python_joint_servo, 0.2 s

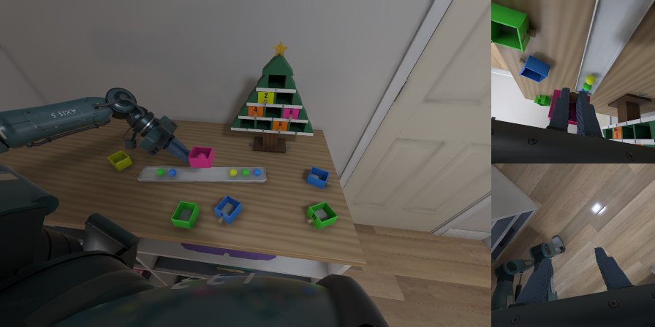R joints 19 125 -41 134 104 -56 36, 248 -420 118, -1 0 -100, -26 -97 1, 60. L joints 101 93 -108 103 -55 65 -69, 399 378 131, 22 -60 -77, 94 34 0, 11. Torso joints 405. Base. Head 26 43. Camera 104 36 488, 66 32 -68, 44 -90 0
right.servo_j([0.332, 2.178, -0.723, 2.336, 1.819, -0.976, 0.630])
right.gripper.move(0.060)
left.servo_j([1.770, 1.615, -1.887, 1.802, -0.961, 1.141, -1.210])
left.gripper.move(0.011)
torso.move(0.405)
base.move(0.000, 0.000, 0.000)
head.move(0.452, 0.750)

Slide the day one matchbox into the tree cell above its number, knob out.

left.servo_j([1.781, 1.594, -1.843, 1.905, -1.077, 1.012, -0.882])
left.gripper.move(0.008)
